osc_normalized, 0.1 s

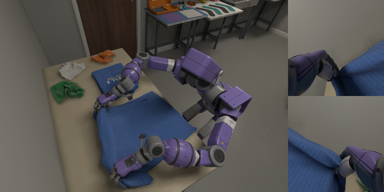R 735 -166 927, 42 0 -91, 91 0 42, 0, tips 10 47 120, 18 60 126, 4 64 127, -12 52 120. L 790 204 928, 42 0 -91, -91 0 -42, 0, tips 11 -49 121, 19 -58 125, 3 -57 126, -12 -51 122. Base. Camera 816 469 1697, -34 -59 -73, -88 48 2

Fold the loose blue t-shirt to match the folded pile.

[0.000, 0.000, 0.000, 0.000, 0.000, 0.000, 1.00, 0.000, 0.000, 0.000, 0.000, 0.000, 0.000, 0.000, 0.000, 0.000, 0.000, 0.000, 0.000, 0.000, 0.000, 0.000, 0.000, 0.000, 0.000, 1.00, 0.000, 0.000, 0.000, 0.000, 0.000, 0.000, 0.000, 0.000, 0.000, 0.000, 0.000, 0.000, 0.043, 0.000, 0.000]
